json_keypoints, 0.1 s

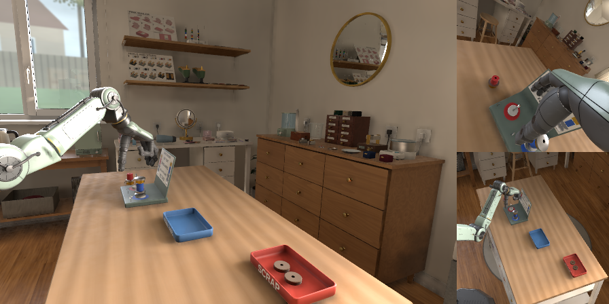R 366 639 118, 0 0 -100, 57 82 0, 103, tips 20 -7 149, 31 116 151, 8 114 150, -13 49 80. Base. Camera 698 -331 345, 0 98 -18, 100 0 2
{"arm": {"points": [365.9, 639.1, 237.9, 330.4, 589.0, 117.9, 401.0, 689.8, 117.9], "thumb": [19.9, -7.5, 148.8], "index": [30.7, 115.5, 151.5], "middle": [8.1, 113.8, 149.8], "ring": [-13.4, 48.6, 79.5]}, "base": [0.0, 0.0, 0.000]}

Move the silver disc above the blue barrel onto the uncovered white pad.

{"arm": {"points": [382.9, 600.9, 240.6, 351.6, 557.1, 120.7, 413.0, 644.8, 120.4], "thumb": [19.8, 2.9, 148.7], "index": [30.7, 110.2, 149.8], "middle": [8.1, 102.8, 149.8], "ring": [-13.4, 48.6, 79.6]}, "base": [0.1, 0.0, 0.000]}
